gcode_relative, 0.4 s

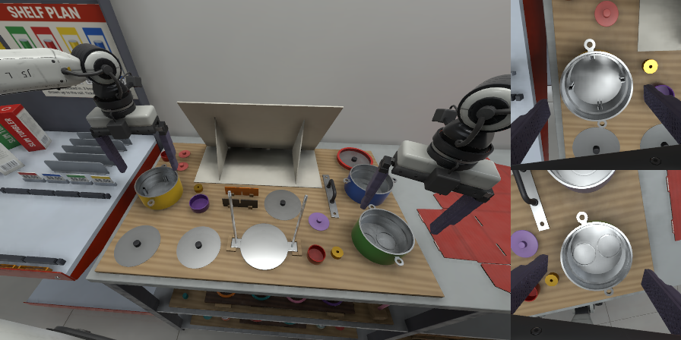R 465 -232 142, 0 0 -100, -24 -97 0, 128. L 485 390 138, 0 0 -100, 28 -96 0, 128. Base. Head 13 45. Camera 150 18 531, 69 15 -71, 22 -98 0

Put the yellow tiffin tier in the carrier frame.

T2 G91 G1 X-0.2 Y-0.7 Z-1.8 A0.3 B0.3 C0.5 S128.0
